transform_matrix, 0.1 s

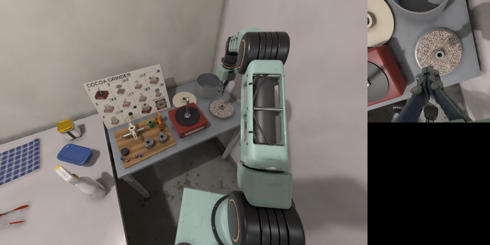R 673 38 169, 0 0 -100, 52 -86 0, 0. Base. Camera -8 147 769, 58 10 -81, 17 -99 0
matrix: 0.857 0.516 0.004 0.673 0.516 -0.857 0.000 0.038 0.003 0.002 -1.000 0.169; gripper: 0.000
base: 0.000 0.000 0.000

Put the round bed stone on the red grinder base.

matrix: 0.857 0.515 0.004 0.673 0.515 -0.857 0.000 0.038 0.003 0.002 -1.000 0.169; gripper: 0.040
